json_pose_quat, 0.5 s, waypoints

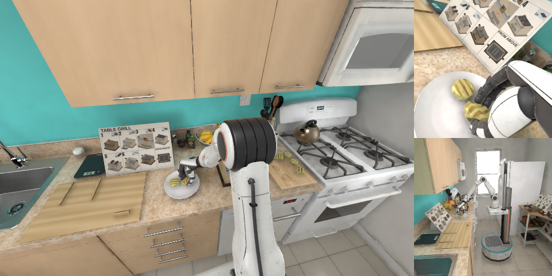R 637 79 30, -3 18 -98, 91 41 5, 33, tips 21 34 176, 34 88 178, 9 90 178, -14 58 88, -30 57 80. Base. Camera 26 131 760, 78 -23 -58, -29 -96 0
{"arm": {"position": [0.637, 0.079, 0.030], "rotation": [0.060, -0.539, -0.837, -0.068], "gripper": 0.033, "thumb": [0.021, 0.034, 0.176], "index": [0.034, 0.088, 0.178], "middle": [0.009, 0.090, 0.178], "ring": [-0.014, 0.058, 0.088], "little": [-0.030, 0.057, 0.080]}, "base": [0.000, 0.000, 0.000]}

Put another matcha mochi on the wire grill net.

{"arm": {"position": [0.638, 0.072, 0.068], "rotation": [0.056, -0.538, -0.838, -0.067], "gripper": 0.018, "thumb": [0.022, 0.039, 0.177], "index": [0.033, 0.085, 0.178], "middle": [0.009, 0.088, 0.177]}}
